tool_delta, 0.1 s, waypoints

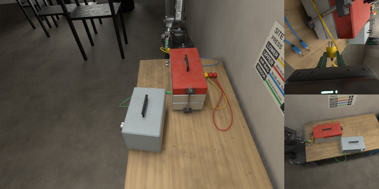R 122 771 1198, -19 66 -73, -26 -75 -61, 29. Base. Camera 1800, -8 73 68, 99 10 0

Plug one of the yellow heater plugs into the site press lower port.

R445522520481489506471 B500500500
